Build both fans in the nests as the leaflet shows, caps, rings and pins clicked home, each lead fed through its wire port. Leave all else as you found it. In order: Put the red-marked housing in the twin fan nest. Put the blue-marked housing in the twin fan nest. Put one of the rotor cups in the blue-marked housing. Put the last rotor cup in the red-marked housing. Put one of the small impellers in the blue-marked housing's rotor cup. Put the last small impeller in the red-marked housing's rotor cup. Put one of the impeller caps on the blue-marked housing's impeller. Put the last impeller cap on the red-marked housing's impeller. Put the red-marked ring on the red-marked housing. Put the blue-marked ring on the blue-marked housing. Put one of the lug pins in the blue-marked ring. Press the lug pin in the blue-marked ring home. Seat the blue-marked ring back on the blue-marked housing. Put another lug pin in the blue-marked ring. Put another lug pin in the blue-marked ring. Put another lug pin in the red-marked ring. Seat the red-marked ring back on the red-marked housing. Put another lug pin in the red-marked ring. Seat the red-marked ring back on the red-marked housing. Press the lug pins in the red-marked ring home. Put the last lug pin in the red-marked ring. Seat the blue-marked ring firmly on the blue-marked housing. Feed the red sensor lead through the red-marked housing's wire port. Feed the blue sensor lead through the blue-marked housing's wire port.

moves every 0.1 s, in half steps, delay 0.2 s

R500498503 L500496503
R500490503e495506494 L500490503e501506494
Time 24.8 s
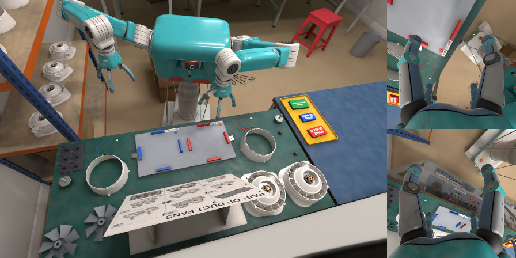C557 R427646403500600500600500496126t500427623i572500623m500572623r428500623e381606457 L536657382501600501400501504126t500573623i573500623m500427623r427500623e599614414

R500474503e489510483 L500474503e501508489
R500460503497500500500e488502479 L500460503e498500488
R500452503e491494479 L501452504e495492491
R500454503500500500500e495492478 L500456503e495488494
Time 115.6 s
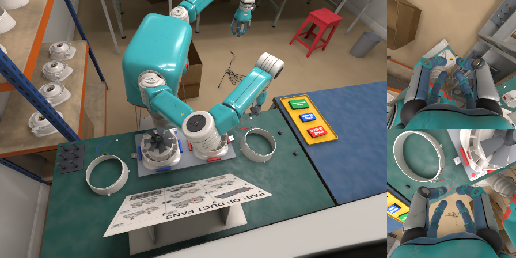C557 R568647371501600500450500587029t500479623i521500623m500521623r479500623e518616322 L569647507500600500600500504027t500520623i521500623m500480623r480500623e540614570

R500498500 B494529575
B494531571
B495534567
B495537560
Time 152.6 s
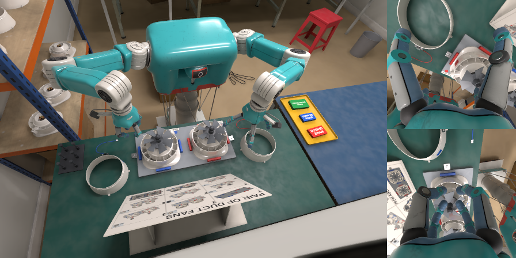C557 R454647338500600500561500579029t500479623i521500623m500521623r479500623e397617376 L564654351500600500494500400126t500586615i585500615m500415615r415500616e608617406

L558534499499536498500
L556538499499536498500
L548542499500534500500
L533536499500526500500
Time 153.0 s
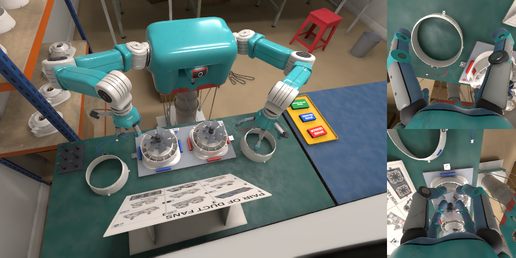C557 R454647338500600500561500579029t500479623i521500623m500521623r479500623e397617376 L578661350500600500467500406126t500586615i585500615m500415615r415500616e617622409

L518526500499518498500
L507510502
L501502502500502500500
hold
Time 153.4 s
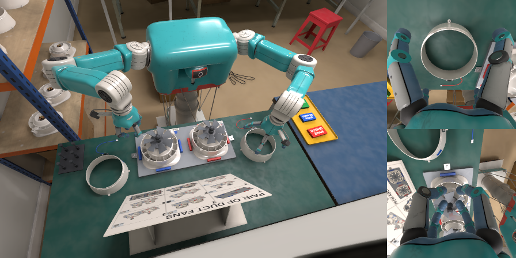C557 R454647338500600500561500579029t500479623i521500623m500521623r479500623e397617376 L585669350500600500448500415126t500586615i585500615m500415615r415500616e622627411

hold
hold
hold
hold
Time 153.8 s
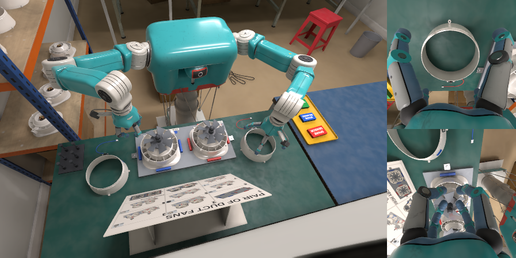C557 R454647338500600500561500579029t500479623i521500623m500521623r479500623e397617376 L586670350500600500447500415126t500586615i585500615m500415615r415500616e622628411

L501512504
L502528509
L502540509
L501544504
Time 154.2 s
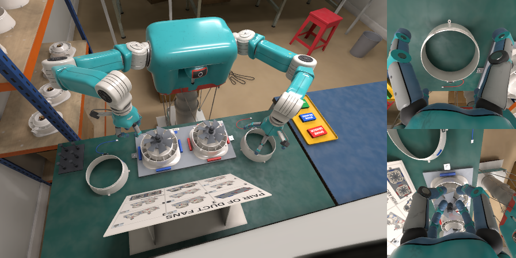C557 R454647338500600500561500579029t500479623i521500623m500521623r479500623e397617376 L586671350500600500447500415126t500586615i585500615m500415615r415500616e622628411

L501538502
L501530502
L498516501
hold
